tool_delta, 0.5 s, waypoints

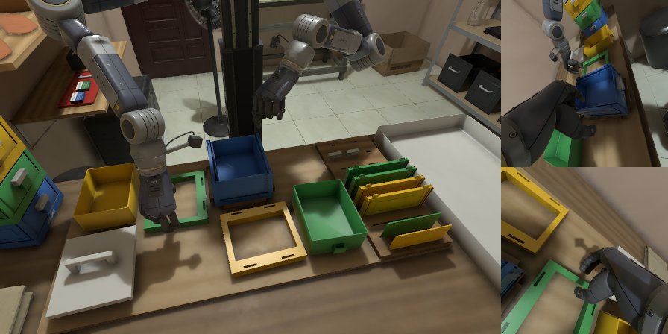R -205 562 401, -4 98 20, 17 20 -96, 34, tips 15 22 125, 24 71 125, 6 71 126, -10 40 66, -21 39 59. L 41 439 627, 1 99 -12, 81 6 58, 35, tips 15 -12 125, 15 -82 125, 7 -43 74, -10 -40 66, -22 -39 59. Base. Camera 627, -2 70 71, 100 2 0

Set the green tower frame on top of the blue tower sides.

R500500500500500500499t500500500i500500500m500500500r500500500l500500500 L417562503502498456499t500500500i500500500m500500500r500500499l501500501 B500500500
